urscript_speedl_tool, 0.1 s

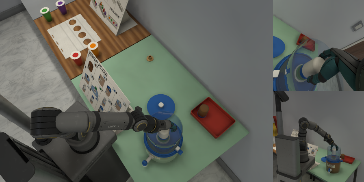R 55 947 333, 1 100 0, 99 -1 15, 61, tips 12 3 104, 17 76 105, 4 76 105. Base. Camera 1199, -6 87 49, 100 7 0

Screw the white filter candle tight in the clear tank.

speedl(in_tool([-0.005, -0.008, 0.000, -0.04, -0.06, -2.07]), a=5)
rq_move(64)
set_thumb([0.000, 0.000, 0.000])
set_index([0.000, 0.000, 0.000])
set_middle([0.000, 0.000, 0.000])
set_base([0.000, 0.000, 0.00])
